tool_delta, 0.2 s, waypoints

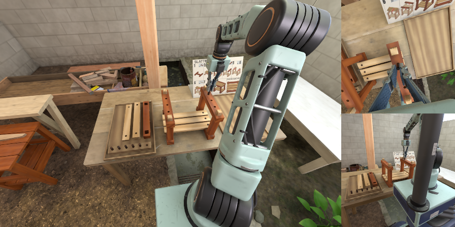R 231 463 604, 0 100 0, 99 0 14, 11. Base. Camera 1458, 0 75 66, 100 0 0

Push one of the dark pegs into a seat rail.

R500500509500499500489
